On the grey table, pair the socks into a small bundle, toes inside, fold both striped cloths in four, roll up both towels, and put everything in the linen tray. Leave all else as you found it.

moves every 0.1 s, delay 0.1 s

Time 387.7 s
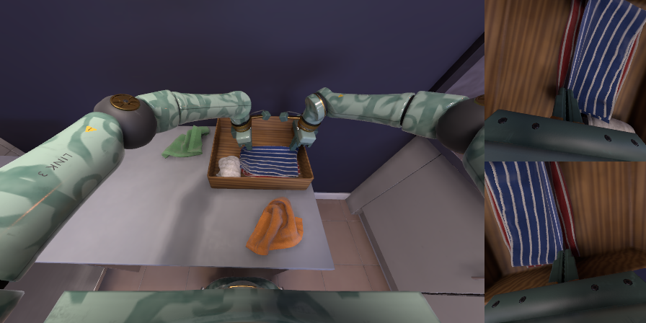C551 R554623366488599511501489599002e597542303 L512623367523597511499511401002e452546311 E500552

R502510503501501496500 L502510503
R502508503501501496500 L502508502501500499500
R501504501 L501504501
L500501500
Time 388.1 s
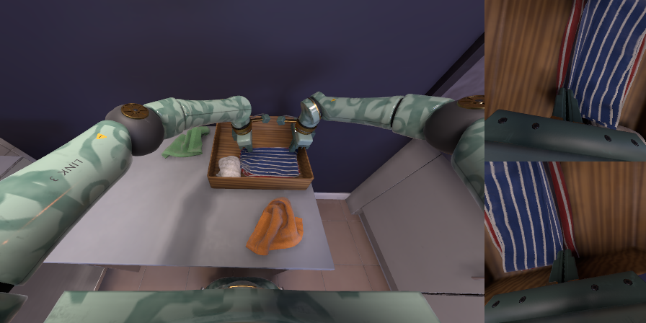C551 R554627368493599512501488599002e594544304 L513627368524596511499512401002e454550310 E500552

hold
hold
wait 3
R500500499500500500510 L500500500500500500510
R500500499500500500508 L500500500500500500507
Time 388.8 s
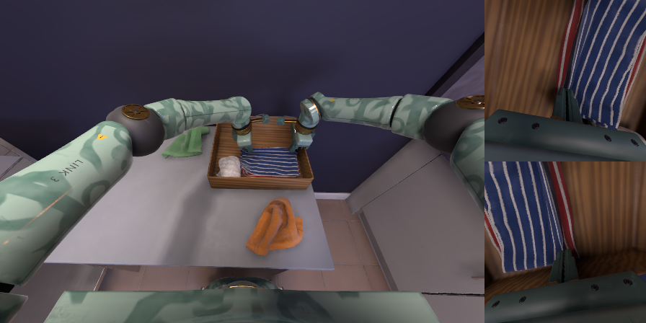C551 R554627368493599512501488599002e594544304 L513627368524596511499512401002e454550310 E500552

hold
R500499500
hold
hold
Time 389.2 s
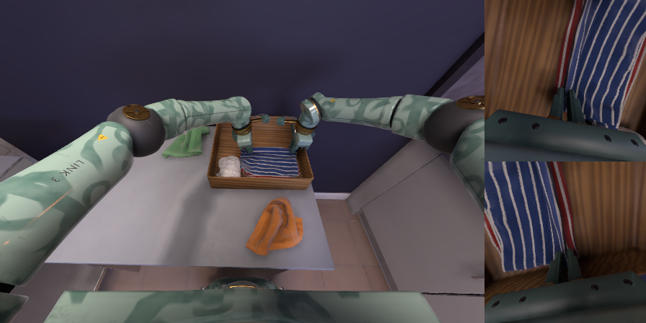C551 R555627368493599512501488599009e594544304 L513627368524596511499512401008e455551310 E500552

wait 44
R500500499501500500509 L499499499500500500510
hold
hold
hold
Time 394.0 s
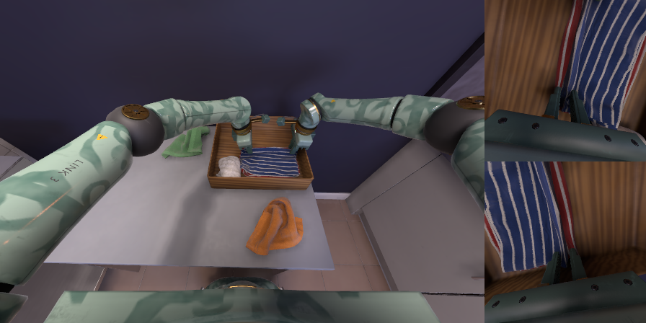C551 R555627368493599513501487599018e594544304 L512627368524596511499512401018e454551310 E500552

hold
R500497501 L500498501
R500495502 L501495502
R500491504 L501491504
R500488506 L500488505
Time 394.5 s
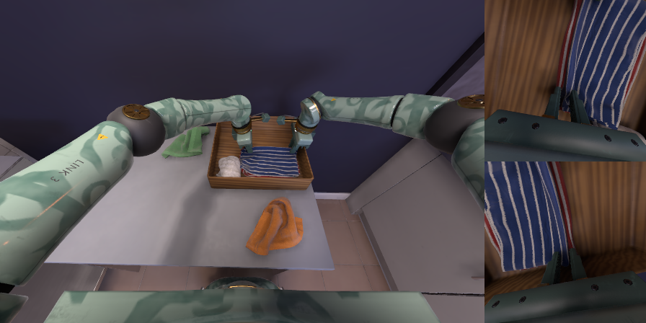C551 R555626368493599513501487599018e594544304 L513626369524596511499512401018e455550310 E500552

R500485506 L499486505
R499484504 L500484504
R499483499499500500500 L499483500
R499482494499500500503 L498482496500500500503
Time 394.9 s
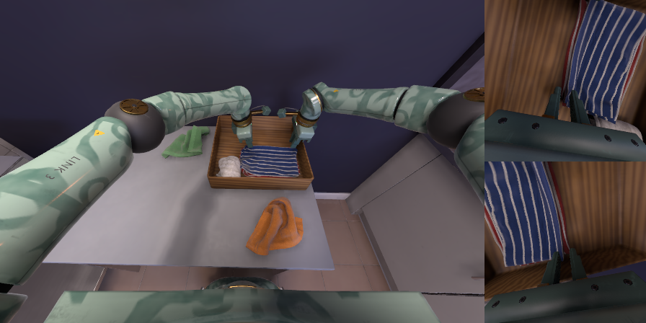C551 R555620371493599513501488599018e593541305 L513620371524596511499512401018e456548310 E500552

R498480487499500501500 L495479491e482477504
R497477481499500501500 L493477485499499500500
R496474475499500501500 L491475480
R495473470499500501503 L489473476499500501504
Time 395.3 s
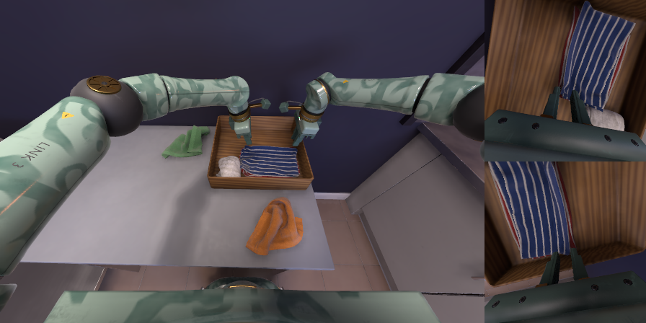C551 R553611365492599511501489599021e597535303 L510611367524596511499512401021e448539312 E500552

R494473467498500501500 L487472473
R494472465498500501500 L487472471498500500500
R494472464498500501500 L486472471e476469494
R494473464498500501504 L486472471499500500503
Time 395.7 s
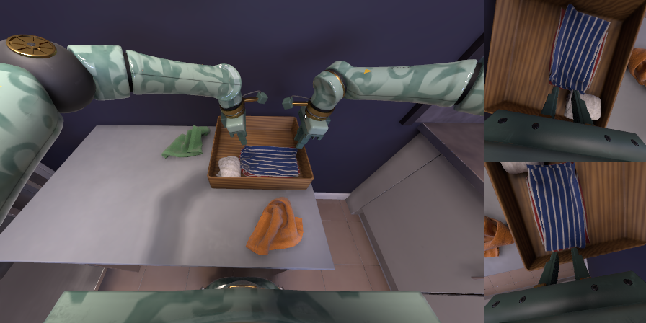C551 R551600351490599510501490600024e606527297 L505600355524597510499511401025e436527311 E500552

R494475466 L487474472499500501500
R494476468499500501500 L488476474
R495479472498500501500 L490480478498500500500
R496482477498500501500 L492483481498500500500
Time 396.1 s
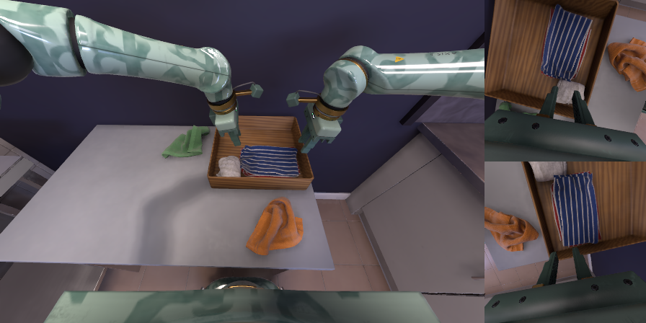C551 R549589337489599509501491600028e612521291 L500589344523597510500510401028e427515307 E500552

R497488485 L494488488
Re501496498 L498494495
hold
hold
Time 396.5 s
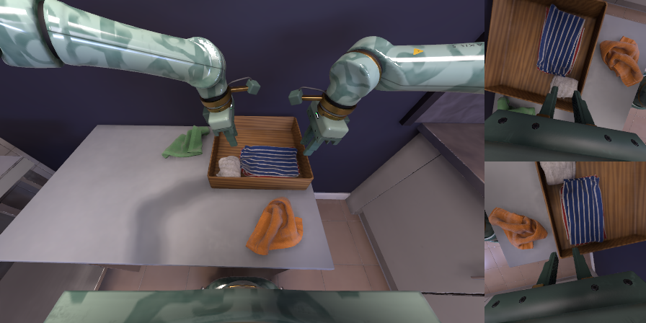C551 R548586332488599508502493600028e614519289 L498586341523597508500509400028e423512305 E500552

hold
hold
R501502491499500500504
R502506483499501500506
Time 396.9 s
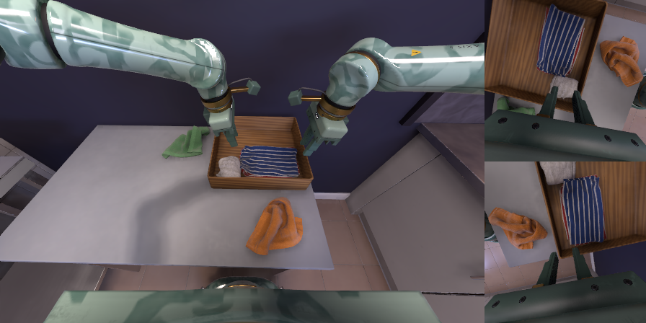C551 R548586332488599507502493600029e614519289 L498586341523597508499508400028e423512305 E500552

R503509477499501500500
R503510475498501500500
R503510473
R502511472498501500503
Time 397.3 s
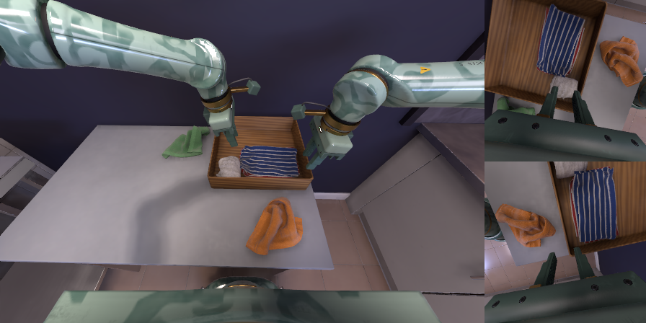C551 R549590323489599505503495600034e617521287 L498586341523597508499508400028e423512305 E500552

R502512472
R502512473498501499500e506503495
R502513476e505502496
R501514480498501499504
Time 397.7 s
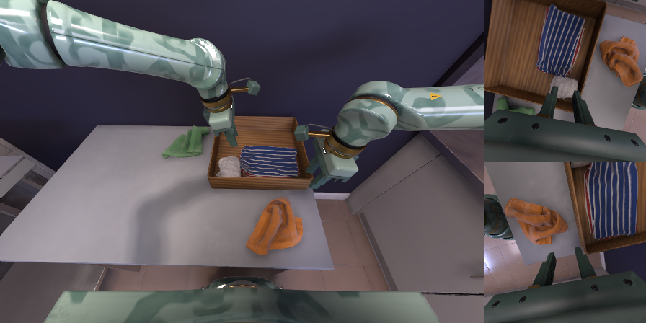C551 R550595311489599503504497600037e620523283 L498586341523597508499508400028e423512305 E500552

R500516483
R499517485
R499520486499501500500
R498522487
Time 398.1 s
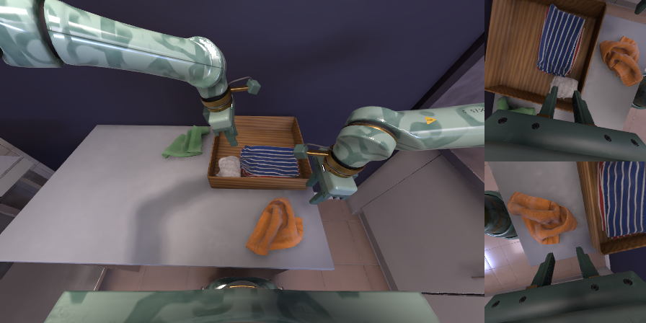C551 R549602304490599502505499600041e621525283 L498585340523597508499509400028e423511305 E500552

R498524488499501500500
R498524489499501500503
R498523490
R498521491500501499500
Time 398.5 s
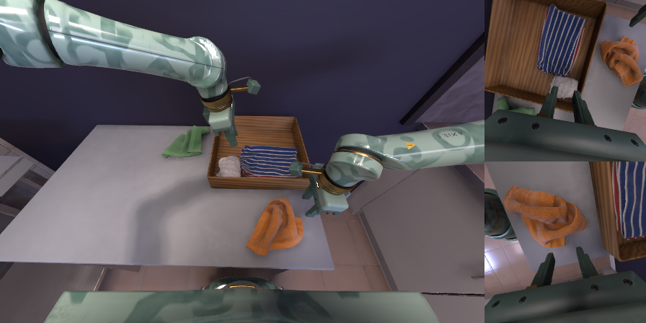C551 R549613300490600501507500600044e620531285 L498585340523597508499509400028e423511305 E500552

R498519492
R498515494
R499508496
hold
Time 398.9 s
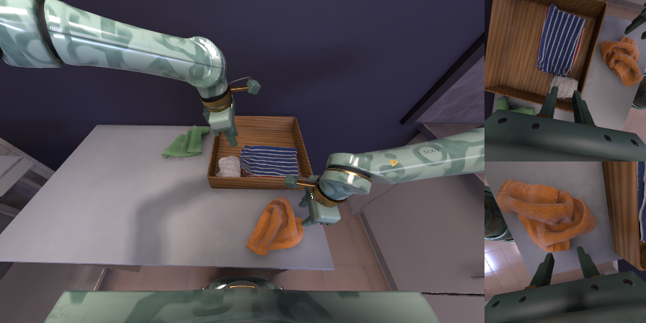C551 R548620297491600501508500600044e619536287 L498585340523597508499509400028e423511305 E500552

R500500499499500500500
hold
hold
R500504500501502500500
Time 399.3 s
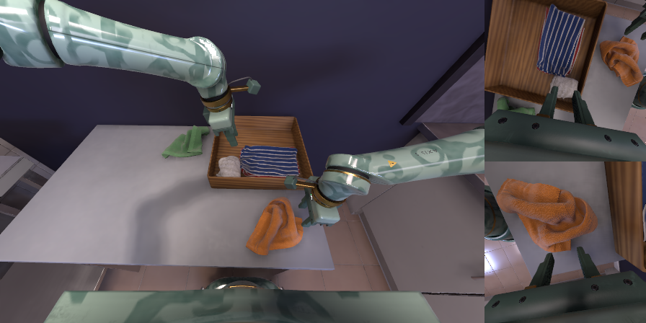C551 R548620297491600500508501600044e618537288 L498585340523597508499509400028e423511305 E500552

R501509500501503500500
R501514500500503500500
R501516500500503500500
R500517500500504500500e497509503
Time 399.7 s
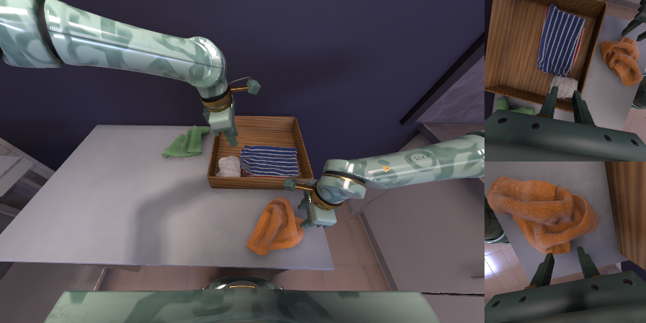C551 R548625297491600500511501599044e618539288 L498585340523597508499509400028e423511305 E500552

R500517500500504500500e495508504
R500516499500503500500e498509502
R501514499501503500500
R501510500501503500500
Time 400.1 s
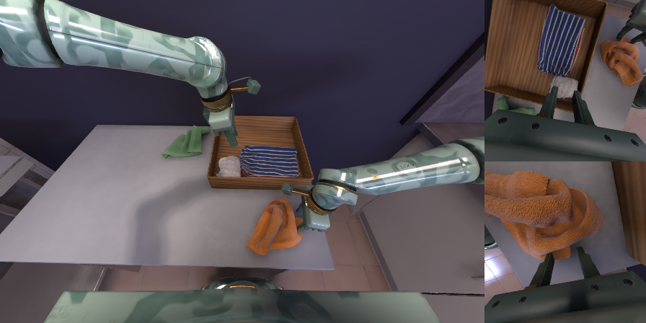C551 R548632297491600501516501599044e617543289 L498585340523597508499508400028e423511305 E500552

R500506500500503500500
R500503500500502500500
hold
hold
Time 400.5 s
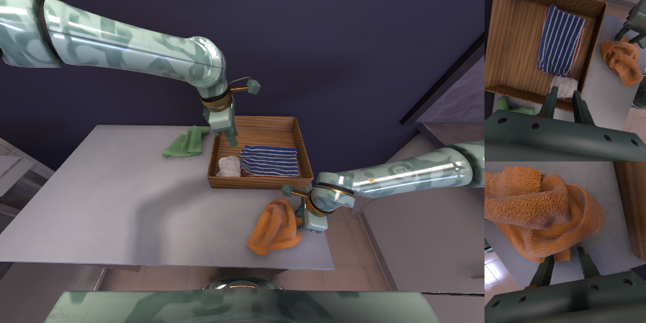C551 R548634297491600501520500598044e617545289 L498585340523597508499509400028e423511305 E500552

R500501500501500500494
hold
hold
hold
R500501500500500500494
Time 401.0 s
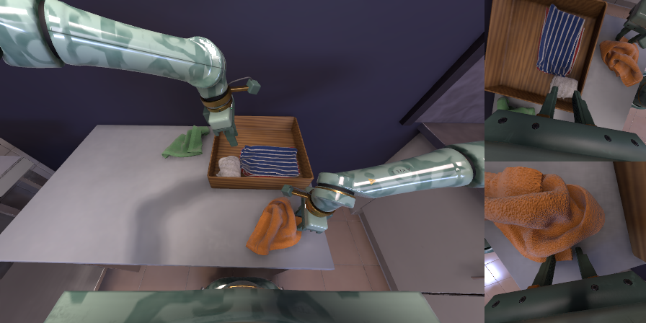C551 R548634297491600502520500598038e617545289 L498585340523597508499509400028e423511305 E500552

hold
hold
hold
R500501500501500500497
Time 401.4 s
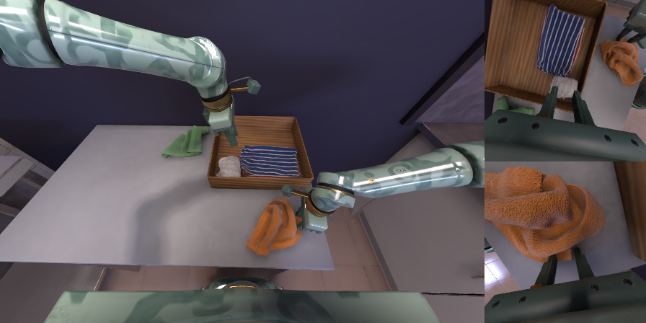C551 R548634297491600501520501598032e617545289 L498585340523597508499509400028e423511305 E500552

R500501500501500500490
hold
R501502500500500500509
R501502500500500500503
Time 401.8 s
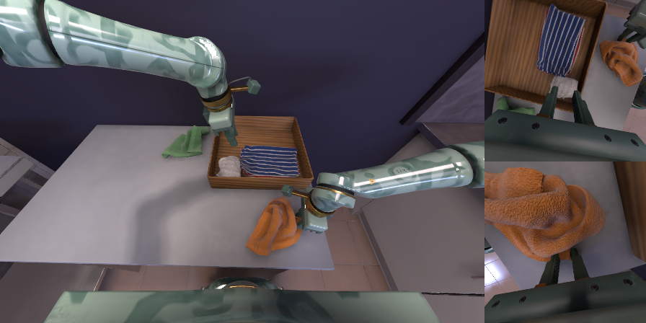C551 R548634297491600502520500598023e617545289 L498585340523597508499509400028e423511305 E500552

hold
hold
hold
R500501500500500500493
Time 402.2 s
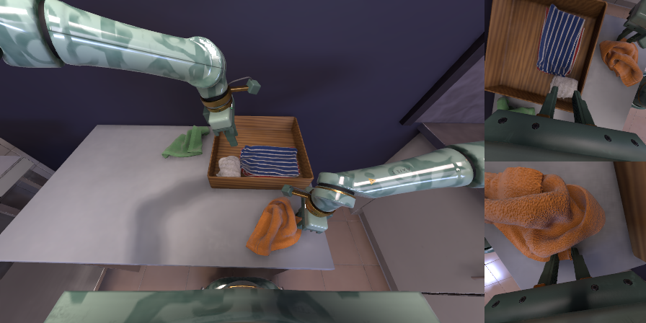C551 R548634297491600501520500598026e617545289 L498585340523597508499509400028e423511305 E500552

hold
hold
hold
R501502501501500500493
hold
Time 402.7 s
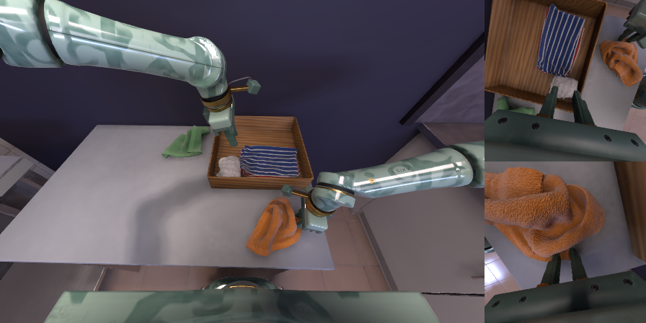C551 R548634297491600501520501598019e617545289 L498585340523597508499509400028e423511305 E500552

hold
R500502500
R500502500500500499494
hold
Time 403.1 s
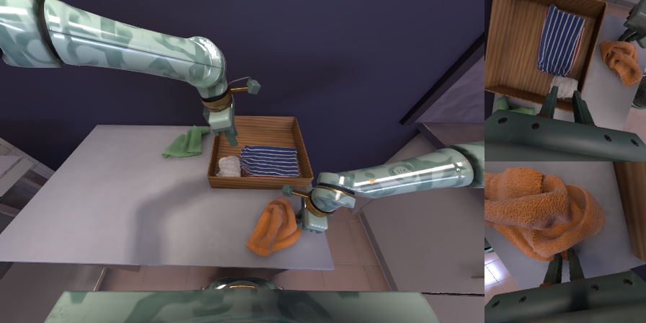C551 R548634297491600502520500598009e617545289 L498585340523597508499509400028e423511305 E500552

hold
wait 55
R500497500 L497500499500499499500
R500491500 L495499498500498497500
R499487499 L493498497501498496500
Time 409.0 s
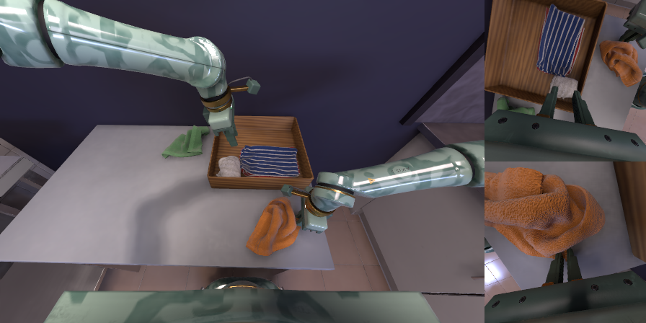C551 R548634297492600501520500598006e616545289 L497585340523597508500508400028e422511305 E500552

R498484499500500500495 L493498497501498496500
R499483499 L493499497500498496500
R499482499 L492499497500498496500
R498480500 L492499496501498496500
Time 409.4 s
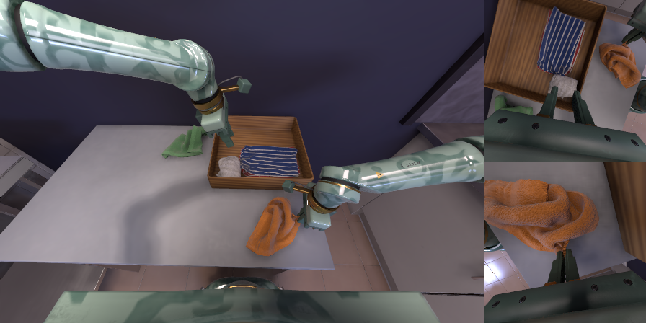C551 R548628297492600502520500598004e618542289 L495585339529595510504509400028e417512303 E500552

R497479500 L491499496501498496500
R497478500501500501500 L490499496500498496500
R497476500502500501500 L490499496500498496500
R496474501502500501500 L491499496501498496500
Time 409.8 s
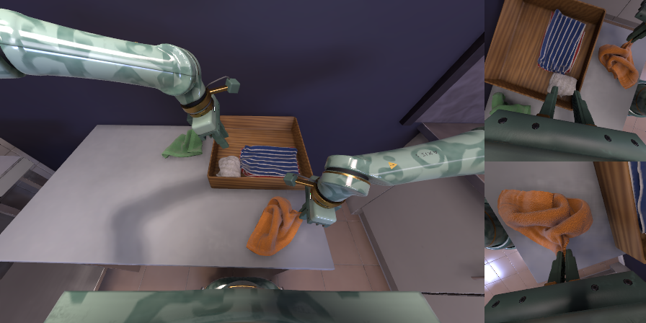C551 R547619297491600502520500598004e619537288 L491585338534593511507510401028e410513301 E500552

R495471502502500501500e500482498 L491498496501498496500
R495469502503500502500 L490498497500498496500
R494468503 L491499496500498497500
R493467503502500501500 L492499496500498497500
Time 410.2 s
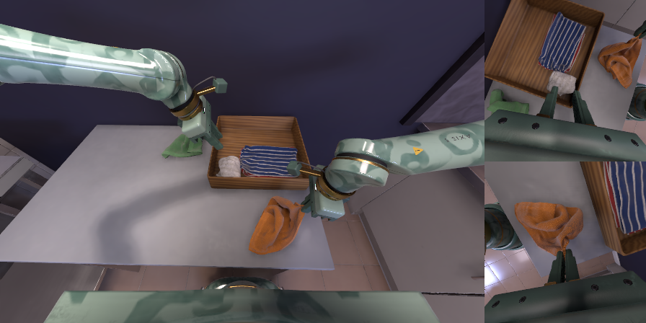C551 R545607297489599506520496598004e620530286 L487584337539591513511510401028e403514298 E500552

R492466504502499501500 L492498496501498496500e486501491
R492465505503499501500 L491498496501498496500e487501491
R492465505503500502500 L492498495500498496500e487502491
R492466505 L494499496500498496500
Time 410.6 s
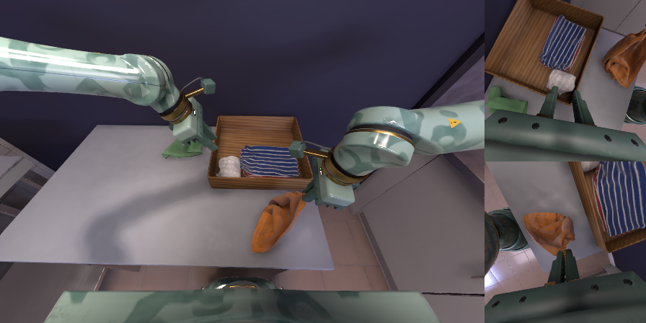C551 R542592299487599509519494598004e619523285 L483584335544589515514510402028e397515294 E500552

R492466506502500501500 L495499496500498496500
R492467506503500501500 L495498496501498496500
R492468505503500501500 L496498495501498496500
R491469506504500501500e493481498 L497498496500499495500
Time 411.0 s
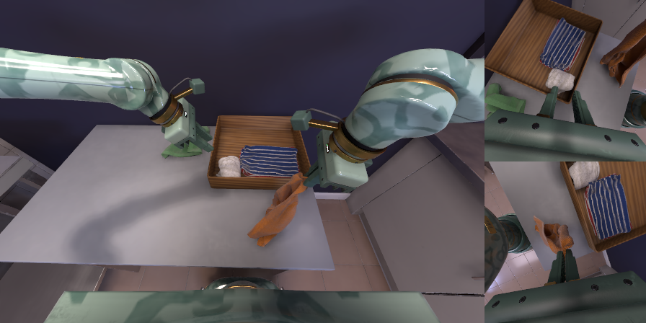C551 R539577301485598512520491598004e618516283 L481583333548586517518509402028e393517291 E500552

R491469508504500500500 L498499496500500494500
R490469510504500500500 L497498495500499494500
R489468511505500500500 L498498494500499494500
R489468512505500500500 L498498494500499494500
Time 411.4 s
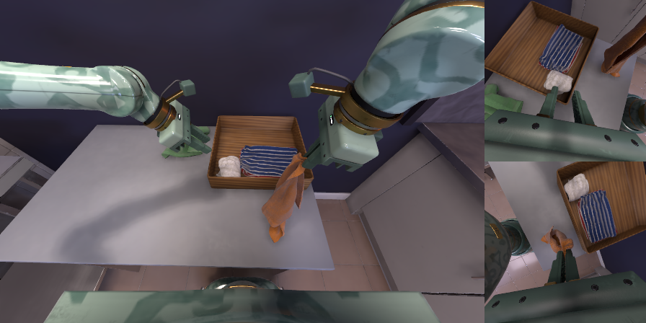C551 R535564305484597517520486597004e615508283 L479582332555582518520508402028e388520288 E500552

R489468513505501499500 L498498495500499494500
R488468514505501499500 L498498495500500494500
R488468515505500500500 L499498494499500494500
R488469515505500500500 L499498494499499494500
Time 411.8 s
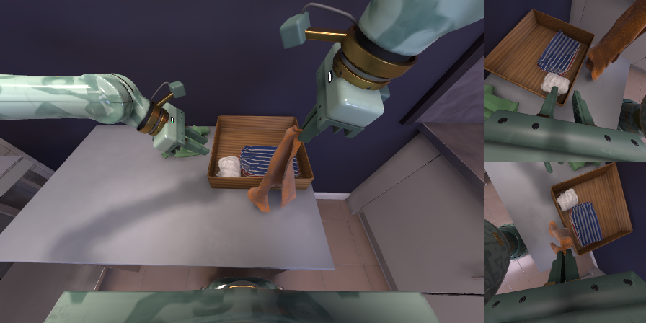C551 R530550310485596523520480596004e609501284 L479582330562577519522506403028e384523284 E500552

R488470514505501500500 L499498495500499493500
R489471514505501500500 L499498495500499493500
R489472514506500500500 L499498495500499494500
R490475513506500499500 L499499495500499494500
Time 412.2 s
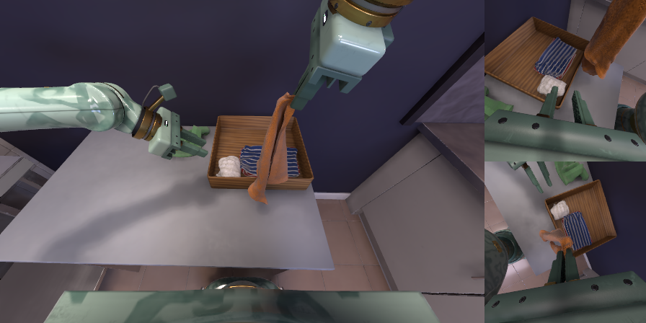C551 R525538316485595529521474594004e603494284 L478581328568570519523503403028e380527281 E500552

R491477511505500499500 L499498495500499494500
R492480510505501500500 L499499496500500494500
R494482508505501500500 L499499497500500494500
R497489505 L500499498500499496500
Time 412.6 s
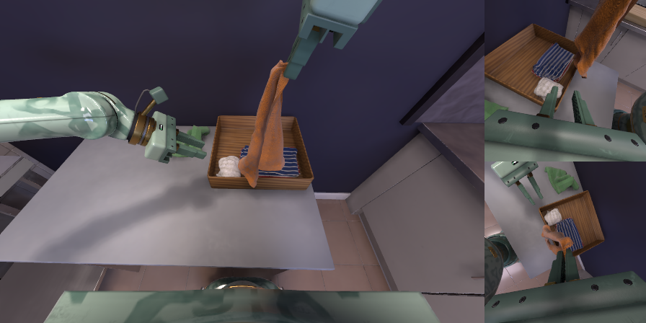C551 R521528321486592536521467592004e598489283 L478580326574564520524501403028e377530277 E500552

hold
hold
R500500499501500500500
hold
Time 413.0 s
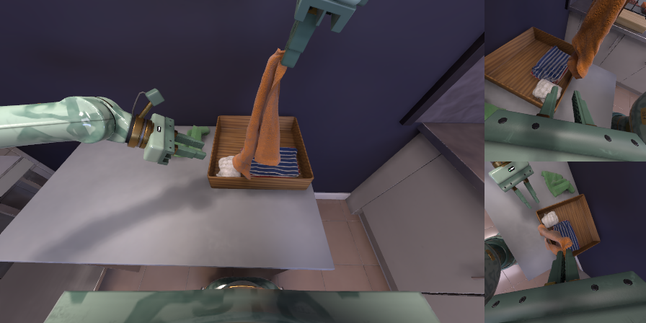C551 R520525323487592538521465591004e596488283 L478580326576562520525500403028e376532276 E500552

hold
hold
hold
hold
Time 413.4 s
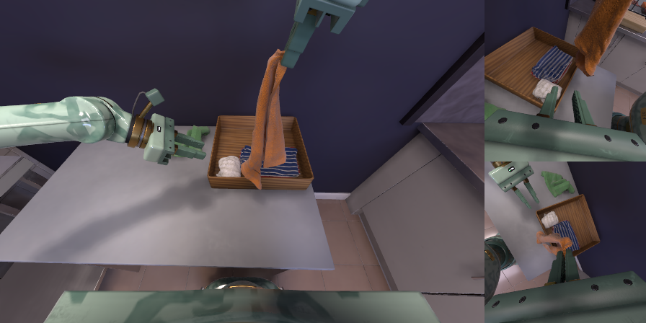C551 R520525322487591538521465591004e596488283 L478580326576562520525500403028e376532276 E500552

hold
hold
hold
hold
